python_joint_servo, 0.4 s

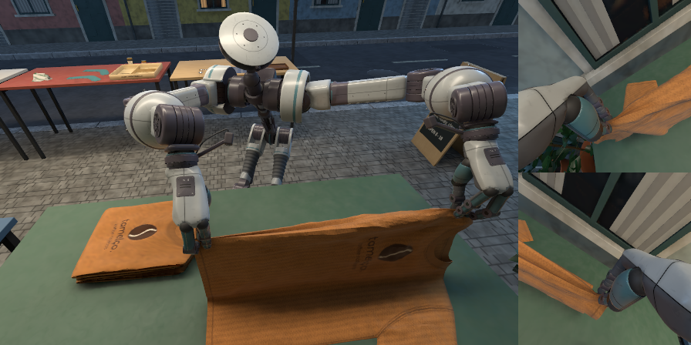R joints 134 9 -78 64 -108 73 -149, 943 143 248, 1 0 -100, 91 42 1, 0, tips 20 44 154, 30 62 155, 5 63 154. L joints 35 101 13 93 83 -69 32, 686 705 251, 0 1 -100, -91 -42 0, 1, tips 21 -41 153, 31 -61 154, 6 -63 154. Torso joints 272. Base. Camera 1234 371 690, -76 -25 -60, -30 95 -2
right.servo_j([2.347, 0.162, -1.362, 1.110, -1.883, 1.271, -2.603])
right.gripper.move(0.000)
right.move_thumb(0.020, 0.044, 0.154)
right.move_index(0.030, 0.062, 0.155)
right.move_middle(0.005, 0.063, 0.154)
left.servo_j([0.615, 1.771, 0.230, 1.618, 1.447, -1.203, 0.559])
left.gripper.move(0.001)
left.move_thumb(0.021, -0.041, 0.153)
left.move_index(0.031, -0.061, 0.154)
left.move_middle(0.006, -0.063, 0.154)
torso.move(0.272)
base.move(0.000, 0.000, 0.000)

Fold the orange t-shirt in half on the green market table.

right.servo_j([2.310, 0.237, -1.379, 1.265, -1.910, 1.269, -2.517])
right.move_thumb(0.026, 0.080, 0.139)
right.move_index(0.028, 0.039, 0.144)
right.move_middle(0.006, 0.053, 0.149)
left.servo_j([0.828, 1.525, 0.203, 1.726, 1.236, -1.419, 0.537])
left.gripper.move(0.000)
left.move_thumb(0.025, -0.076, 0.139)
left.move_index(0.028, -0.038, 0.144)
left.move_middle(0.007, -0.052, 0.149)
